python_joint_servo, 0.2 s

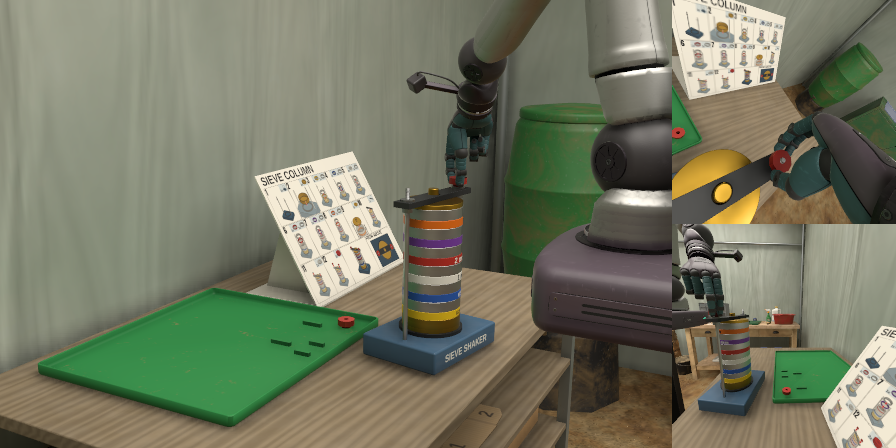R joints 29 14 -8 117 -40 19 60, 412 -293 302, 1 2 -100, 48 -88 -1, 22, tips 14 27 124, 24 63 125, 7 65 125, -10 43 56, -22 42 51. Torso joints 785. Base. Camera -113 1058 551, 48 -84 -23, -87 -50 0
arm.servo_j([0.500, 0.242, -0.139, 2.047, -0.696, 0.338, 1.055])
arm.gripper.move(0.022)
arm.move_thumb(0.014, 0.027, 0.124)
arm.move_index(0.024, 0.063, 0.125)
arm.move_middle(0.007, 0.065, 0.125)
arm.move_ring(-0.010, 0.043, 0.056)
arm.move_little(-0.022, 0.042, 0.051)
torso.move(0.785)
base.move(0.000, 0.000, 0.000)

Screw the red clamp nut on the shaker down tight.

arm.servo_j([0.268, 0.324, -0.267, 1.947, -0.773, 0.679, 1.604])
arm.gripper.move(0.007)
arm.move_thumb(0.019, 0.054, 0.115)
arm.move_index(0.021, 0.049, 0.120)
arm.move_middle(0.006, 0.050, 0.118)
arm.move_ring(-0.010, 0.043, 0.055)
